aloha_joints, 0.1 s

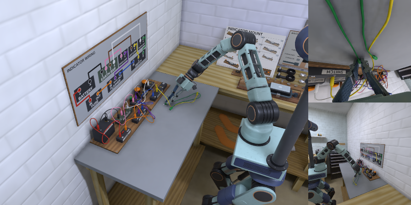R joints 59 50 23 97 40 46 56, 545 -195 24, 46 54 -71, -77 64 -1, 11. Torso joints 340. Base. Camera 147 967 1009, 31 -71 -63, -92 -40 0
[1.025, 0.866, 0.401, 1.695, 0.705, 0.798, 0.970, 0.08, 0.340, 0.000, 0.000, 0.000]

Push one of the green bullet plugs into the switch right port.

[1.027, 0.857, 0.401, 1.698, 0.704, 0.801, 0.971, 0.00, 0.340, 0.000, 0.000, 0.000]
